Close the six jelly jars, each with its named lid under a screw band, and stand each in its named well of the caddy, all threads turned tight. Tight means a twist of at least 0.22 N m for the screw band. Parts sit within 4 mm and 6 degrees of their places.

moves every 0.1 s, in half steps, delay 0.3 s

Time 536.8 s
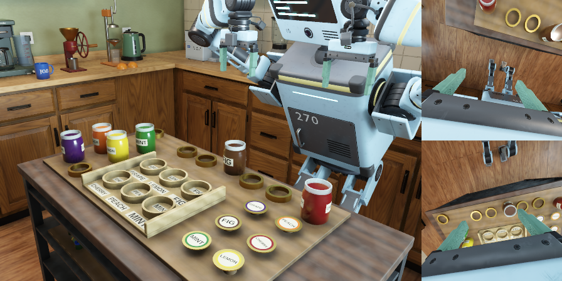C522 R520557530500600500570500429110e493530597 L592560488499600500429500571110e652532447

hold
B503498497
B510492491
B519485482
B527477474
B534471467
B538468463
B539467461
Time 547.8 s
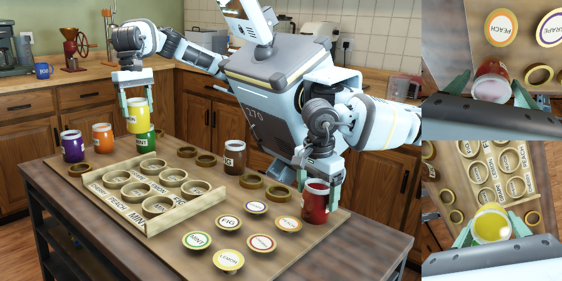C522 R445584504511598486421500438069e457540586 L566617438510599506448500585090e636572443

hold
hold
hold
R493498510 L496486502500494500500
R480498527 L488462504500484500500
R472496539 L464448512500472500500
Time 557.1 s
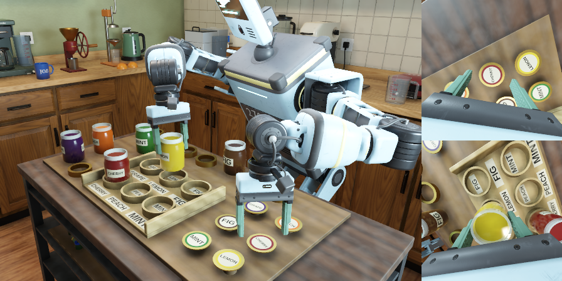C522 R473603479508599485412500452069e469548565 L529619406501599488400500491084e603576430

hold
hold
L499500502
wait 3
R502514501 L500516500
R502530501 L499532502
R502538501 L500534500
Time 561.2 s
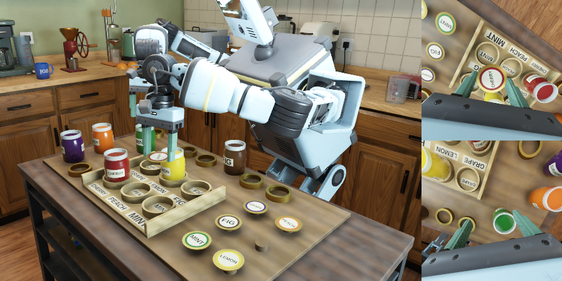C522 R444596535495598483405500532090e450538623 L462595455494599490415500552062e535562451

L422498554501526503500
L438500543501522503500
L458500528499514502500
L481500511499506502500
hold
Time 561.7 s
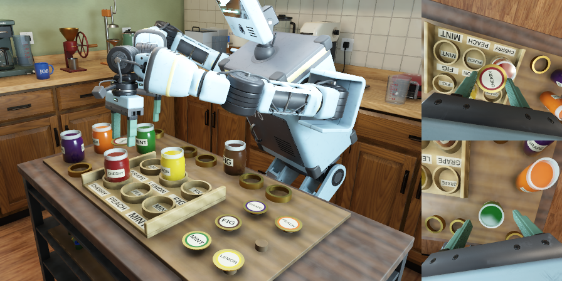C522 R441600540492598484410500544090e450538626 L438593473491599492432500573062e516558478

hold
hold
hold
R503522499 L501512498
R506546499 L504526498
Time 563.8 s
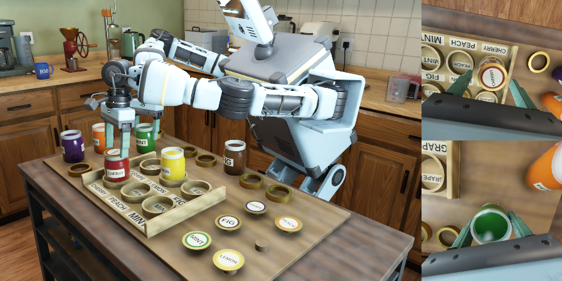C522 R442617540493598484410501544069e447546624 L434602476490599492435500576082e515564477

R500466500 L500478500
R500436500 L500468500
R500410500e517462506 L500466500
R501400498 L502474501
R501400498e511480502
R500412500e504492501 L500498500
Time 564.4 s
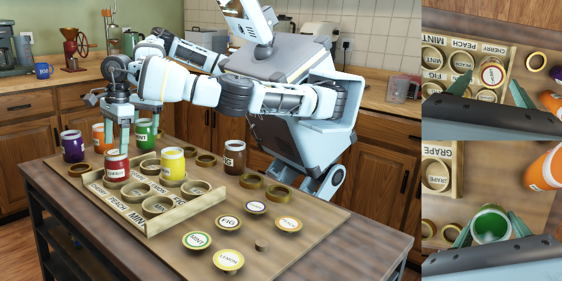C522 R442608540493599484410501544069e449541625 L434597475490599492435500576082e515560480

R498430499e501498498
R498454499499500502500e498504496
R500480500e499500497
Re500500500
hold
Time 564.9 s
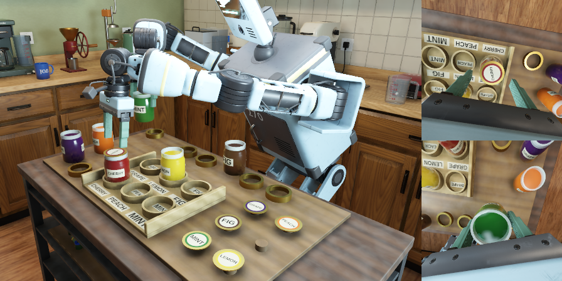C522 R442585540493598484410501544069e450538625 L434595476490599492435500576082e515560480

hold
B500500504
B500500516
B501500532
B501499547
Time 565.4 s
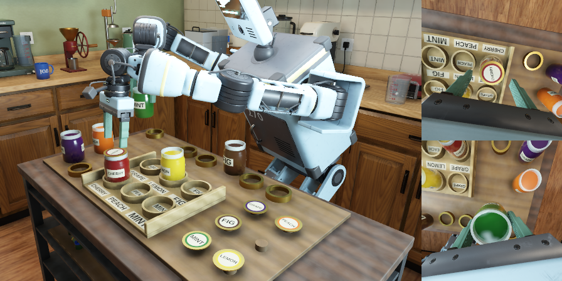C522 R442584540493598484410500544069e450538625 L434595476490599492435500576082e515560480

B501499558
B501499564
B502499567
B502499564
B501499557
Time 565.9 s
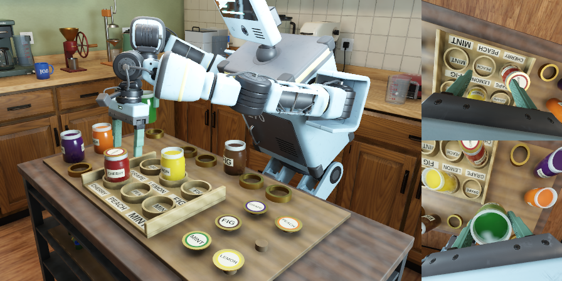C522 R449584519495598483404500529069e443538601 L452595454492599490424500565082e533560471

B501500546
B501500532
B500500515
hold
hold
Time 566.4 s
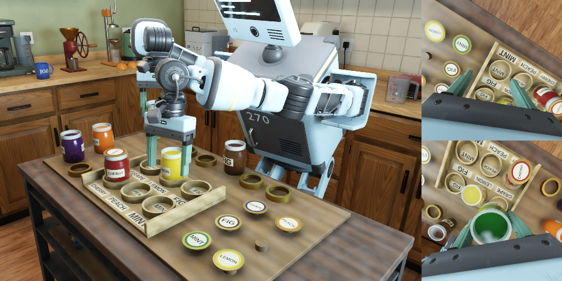C522 R464584493499598483400500507069e439538575 L481595430494599489411499546082e554560465

hold
hold
R502498475 L516514479500496500503
R504500446 L533528457500490500500
R507502416 L551542433499484502500
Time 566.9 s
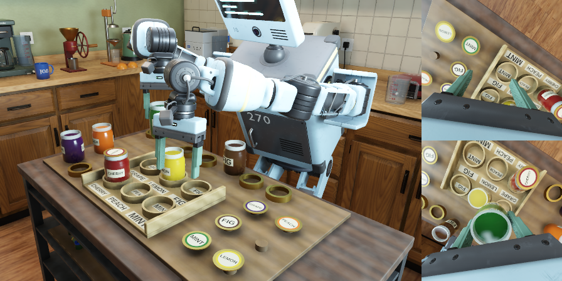C522 R464584493499598482400500506069e439538575 L482595430494599489411500546082e554560465

R508504400 L561550418497482501500
R507508390 L567556412498480499500
R508516386 L567556412500480500500
R508530388 L565554416499480502500
R507544395 L560550422497480501500
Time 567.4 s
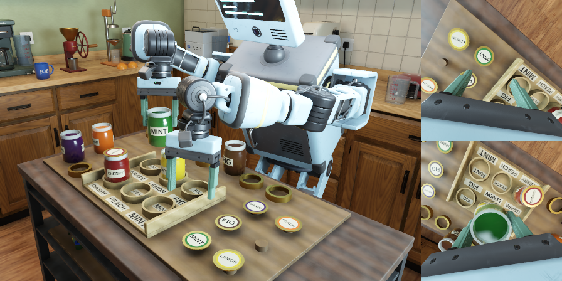C522 R465585473500599483400501506069e449540554 L494605414495599487406500534085e565567455

R506554411 L545536441497484501500
R504560428 L531524460498488499500
R501552451 L515512481498494499500
R500536471
R499516487
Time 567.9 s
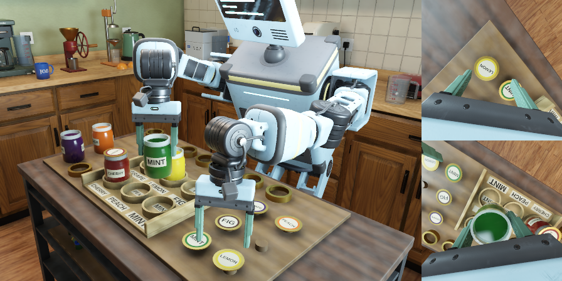C522 R467596445500599483400501506069e468553530 L509618394497599486401500517085e569572452

hold
hold
hold
hold
R502514501 L502514501
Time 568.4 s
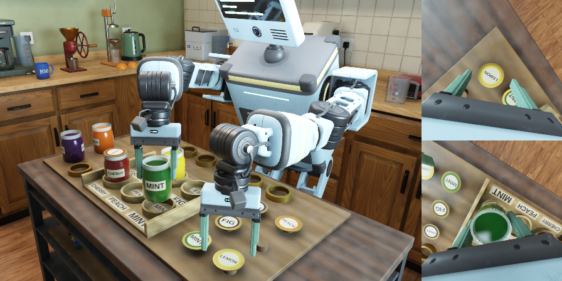C522 R467604439499598482400500506069e473557526 L510619393498599485401500515085e569573452

R502528504 L502528501
R501536503 L502532501e509510494
R500534500 L500522500
R502530501 L502510501
R501522503
R501512503
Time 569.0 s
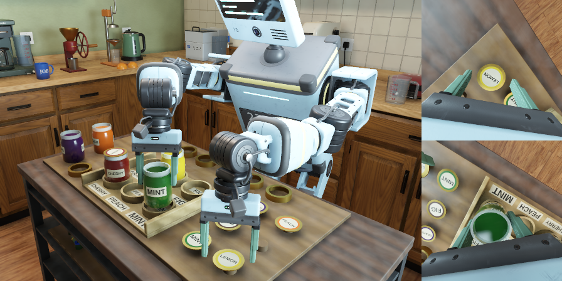C522 R468610440499598482400500506069e471560526 L511625393498599485401501516085e570575451

R500502500 L500500500
hold
hold
hold
R502502501499500502515 L500500500500500500469
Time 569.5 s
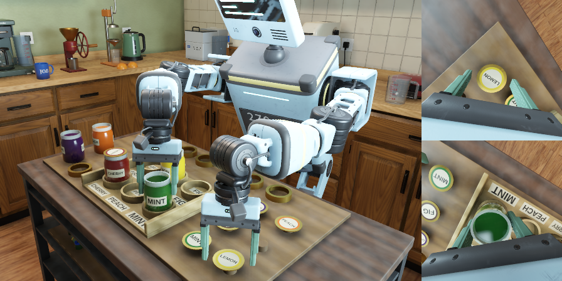C522 R468614440499598482400500506069e470562527 L511625393498599485401500516085e571575451

hold
hold
R498500499
hold
hold
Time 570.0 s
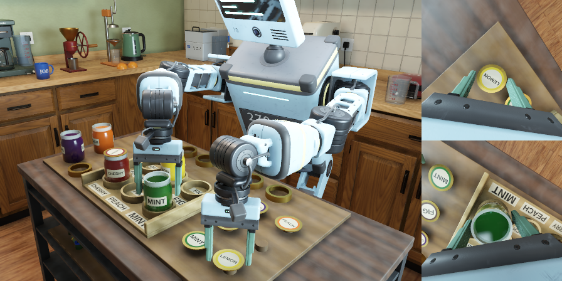C522 R468615440499598482400500506084e469562527 L511625393498599485401500516063e571575451

R500486500 L498484503
R500462500 L496458509
R499434502 L490434527
R497414505 L479420551502504501500
R487418523502500501506 L468418575502508501500
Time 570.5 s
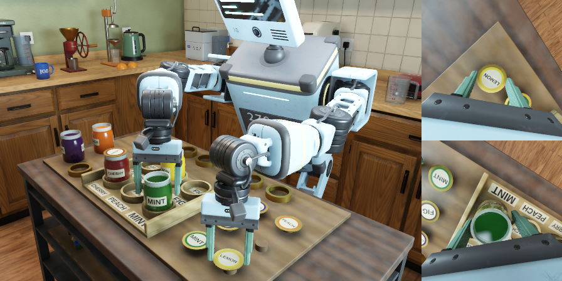C522 R468612440499598482400500506084e470560527 L510623393498599485401500516062e571573450

R468442549503500499500e455452543 L462426592500510500500
R449470574503500499500e419462566 L456436600500510500500
R440488592504500501500e407472587 L453444605501512498500
R437498600506500499500e414480592 L453454608501512498500
R436500602506500499500 L454464611502512501500
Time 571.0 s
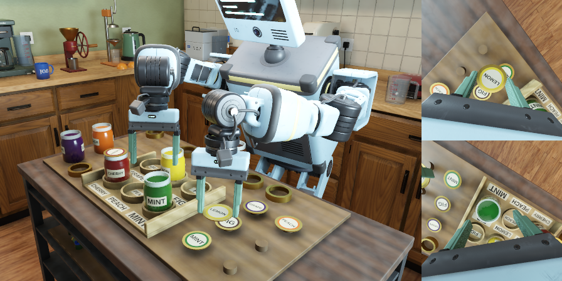C522 R463594447498599483400500506090e462549535 L503602411496599485402500521062e573565450

R435500603506500499500 L453474613502512501500
R435500603506500499500 L451482616501512498500
R434498600506500499500 L451490616501512498500e457484536
R434498600507500500500 L451496616500512500500
R436500602507500500500 L454500611500512500500
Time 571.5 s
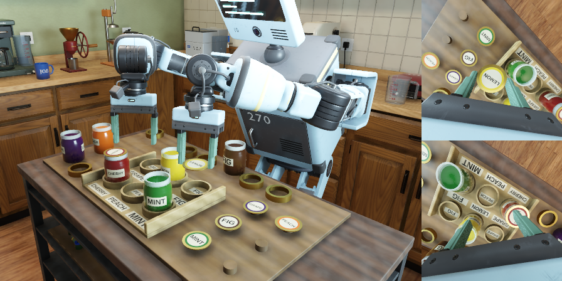C522 R445593475499599487400499506090e441546562 L489592442495599486405500532062e564561456

R435502603507500500500 L454504606502512501500
R434502600506500499500e479510587 L462506587502510501500
R434506600506500499500e485512586 L473508564500508500500e474494529
R437506600506500499500e488516581 L487506535500504500500e488488514
R437506600507500500500 L496502514
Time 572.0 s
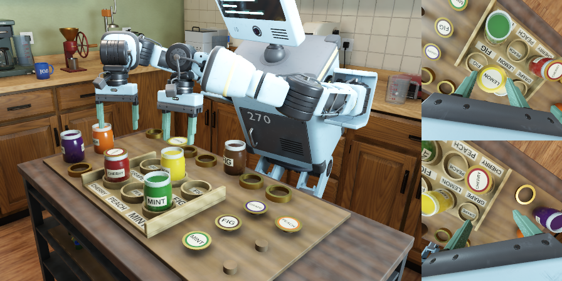C522 R425593506499600493400500506090e432548586 L475592475493599487410500544062e551560467

R438510595 L499502502
R442512589504500501500
R454518570506500502500
R473524545
R487522520503500499500
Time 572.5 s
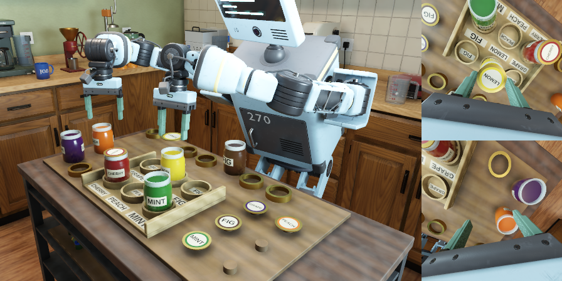C522 R410596531500600497400500506090e430554608 L474593479493599487411500545062e550558470

R496512507
L500500500
hold
hold
hold
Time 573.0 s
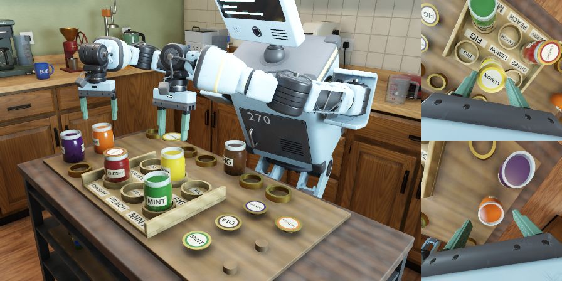C522 R405600540500600499400500506090e430557612 L474593479493599487411500545062e550558470

R503522499 L499514502
R504544501 L499528502
R503560502e498512506 L498534499
R502566501 L498534499
R500554500 L500530500
R500538500 L500524500
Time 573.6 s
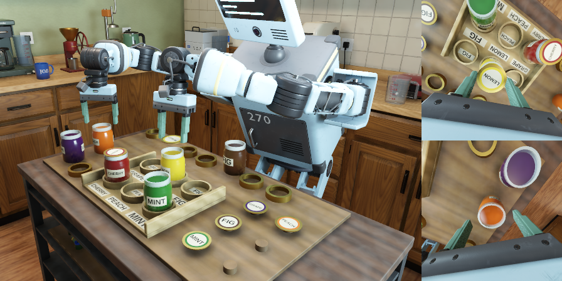C522 R405606540500600500400500506090e430559613 L473597480493599487411500545062e550561469

R500518500 L500512500
hold
hold
L500500500
hold
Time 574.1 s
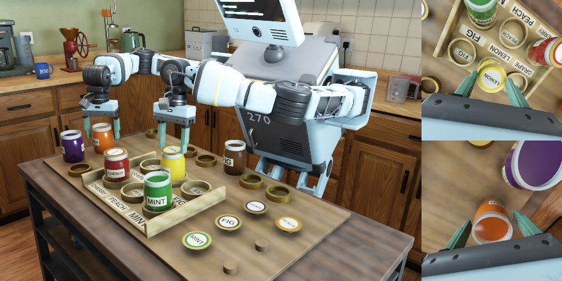C522 R405617540500600500400500506090e429562613 L473603480493599487411500545062e550564468

hold
R500500500500500500468 L500500500500502500520
hold
hold
hold
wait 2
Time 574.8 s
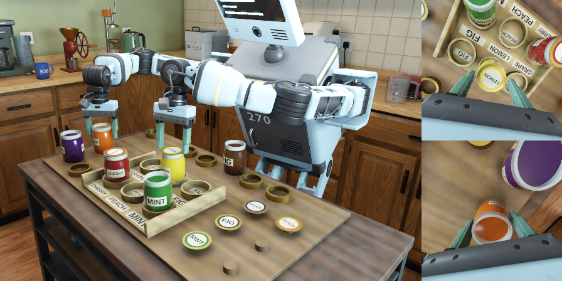C522 R405617540500600500400500506069e429562613 L473603480493599487411500546082e550564468

R505488492 L503488502
R514468475 L511466505
R526446453500500500500 L532454514500500500508
R541432429 L561458528503500499500
R550428413 L584472540507500497500
R552430405e512452412 L598488547508500495500e566442457
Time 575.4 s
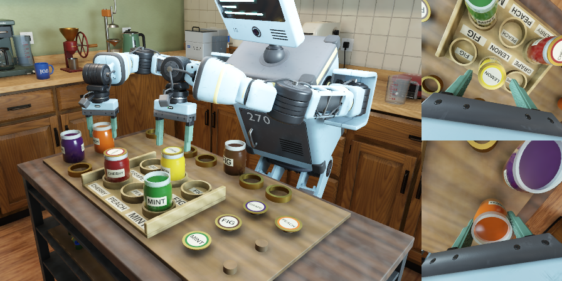C522 R407613536500600500400500506069e429559609 L475598481493599487411500546084e552562467

R553434404e518452407 L605502552509498494500e572442459
R556436403e525458404 L609506552510498495500e560484463
R556446400e531466401 L600514548510500495500e546512466
R555454397e538472398 L589518544512500493500e539514473
R560462393e547476395 L571524537509500494500
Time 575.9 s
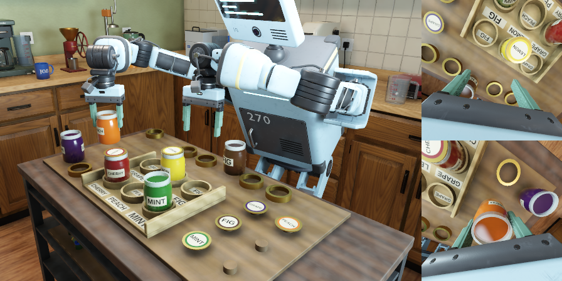C522 R421595511500600500400500506069e433548584 L500593493496600492411500545090e568554456

R561474392 L547528523508500495500
R562484390 L525524514
R558494392
R553504401 L502502501501500498500
R542516420
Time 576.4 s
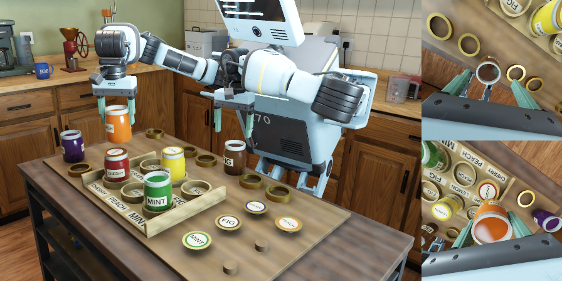C522 R437585482500600500400500506069e447543555 L518599502499600500411499546090e575558450

R532540444
R517570466 L499500502
R508578481
R503564492
R501538498
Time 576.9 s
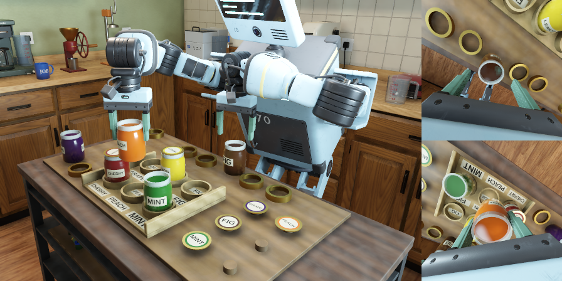C522 R450591460500600500400500506069e462550535 L519600502500600500411500546090e575558450

hold
hold
hold
hold
R500498500
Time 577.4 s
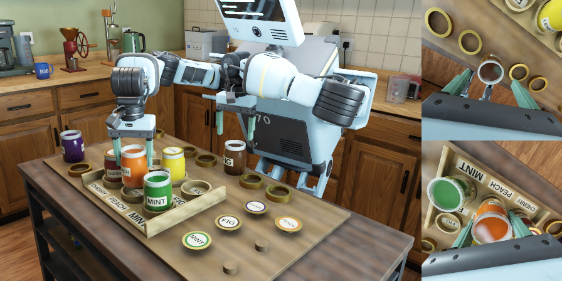C522 R450604458500600500400500506069e460555535 L519600502500600500411500546090e575558450

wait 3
R502512501 L501520498
R502528501 L504544498
R501536503 L504562498
R502534501 L501564498
R502530501 L500552500
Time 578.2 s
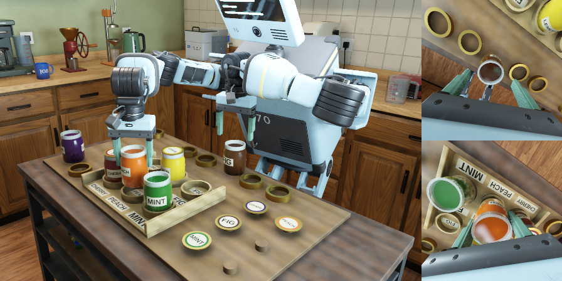C522 R451606458500600500400500506069e459556535 L519603502500600500411500546090e575561450

R500524500 L500536500
R500510500 L502518501
hold
hold
hold
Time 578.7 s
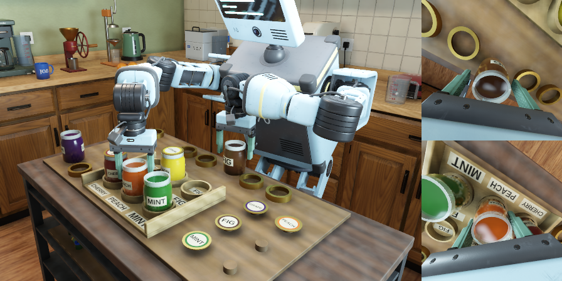C522 R451615458500600500400500506069e458560535 L519617501500600500411500546090e575568449

hold
R500502500501500498515 L500500500500500500468
hold
hold
hold
hold
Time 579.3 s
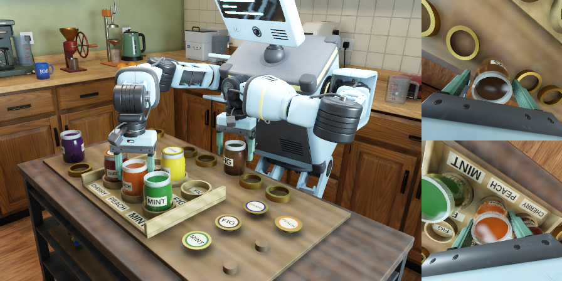C522 R451615458500600500400500506083e458560535 L519617502500600500411500546079e575568449

hold
R500486500 L492490490
R500458500 L480472475
R496428502 L465460451
R490410508 L447458427
R471420522501494503506 L435462410e494478506
